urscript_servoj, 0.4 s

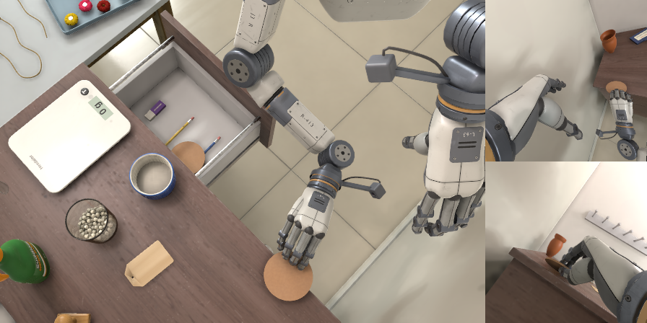R joints 19 17 -53 77 -73 -74 105, 542 -169 251, 75 -39 -53, 47 -26 85, 0, tips 16 39 123, 22 54 126, 4 53 124, -12 50 122, -28 50 109. L joints 109 10 -78 87 -108 97 -106, 473 -44 562, 0 0 -100, -100 0 0, 96, tips 15 12 123, 21 -106 124, 4 -106 125, -13 -107 122, -28 -104 102. Torso joints 630. Camera 610 -287 1155, -29 2 -96, 5 100 0
servoj([0.3316, 0.2953, -0.9332, 1.3505, -1.2734, -1.2990, 1.8392]) # right
rq_move(254) # right
set_thumb([0.016, 0.039, 0.123]) # right
set_index([0.022, 0.054, 0.126]) # right
set_middle([0.004, 0.053, 0.124]) # right
set_ring([-0.012, 0.050, 0.122]) # right
set_little([-0.028, 0.050, 0.109]) # right
servoj([1.9095, 0.1789, -1.3622, 1.5193, -1.8831, 1.7002, -1.8526]) # left
rq_move(0) # left
set_thumb([0.015, 0.012, 0.123]) # left
set_index([0.021, -0.106, 0.124]) # left
set_middle([0.004, -0.106, 0.125]) # left
set_ring([-0.013, -0.107, 0.122]) # left
set_little([-0.028, -0.104, 0.102]) # left
set_torso([0.630])

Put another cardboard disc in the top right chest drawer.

servoj([0.2561, 0.3889, -0.8131, 1.8031, -0.9382, -1.3125, 1.4149]) # right
rq_move(255) # right
set_thumb([0.017, 0.050, 0.119]) # right
set_index([0.021, 0.043, 0.121]) # right
set_middle([0.004, 0.052, 0.124]) # right
set_ring([-0.012, 0.048, 0.121]) # right
